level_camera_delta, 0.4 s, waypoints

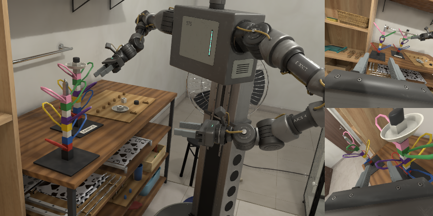R -270 410 1501, -56 42 -71, -67 26 69, 46. L 94 435 983, -94 8 33, 33 0 94, 54. Base. Camera 703, 3 35 94, 100 -8 0

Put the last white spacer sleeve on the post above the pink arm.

R520565636510539490500 L499501499500500500500 B500500500
